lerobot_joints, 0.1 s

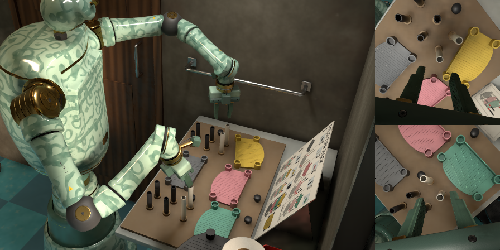R joints 38 37 -37 119 91 -116 47, 451 -168 204, 27 26 -93, 69 -73 -1, 40. L joints 99 29 -111 75 123 -86 172, 558 206 206, 0 1 -100, 97 23 1, 40. Torso joints 387. Base. Camera 552 -1130 1114, -8 81 -59, 99 11 2
{"right_j1.pos": 38.4, "right_j2.pos": 37.2, "right_j3.pos": -36.7, "right_j4.pos": 118.6, "right_j5.pos": 90.7, "right_j6.pos": -116.0, "right_j7.pos": 46.8, "right_grip.pos": 36, "left_j1.pos": 98.8, "left_j2.pos": 29.4, "left_j3.pos": -111.3, "left_j4.pos": 74.5, "left_j5.pos": 123.4, "left_j6.pos": -86.2, "left_j7.pos": 171.8, "left_grip.pos": 36, "t1.pos": 387.4, "forward.pos": 0.0, "left.pos": 0.0, "turn_left.pos": 0.0}

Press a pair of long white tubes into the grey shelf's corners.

{"right_j1.pos": 40.3, "right_j2.pos": 39.2, "right_j3.pos": -38.4, "right_j4.pos": 120.3, "right_j5.pos": 91.3, "right_j6.pos": -114.6, "right_j7.pos": 48.0, "right_grip.pos": 36, "left_j1.pos": 102.0, "left_j2.pos": 29.8, "left_j3.pos": -113.9, "left_j4.pos": 76.7, "left_j5.pos": 124.5, "left_j6.pos": -84.6, "left_j7.pos": 172.2, "left_grip.pos": 36, "t1.pos": 363.2, "forward.pos": 0.0, "left.pos": 0.0, "turn_left.pos": 0.0}
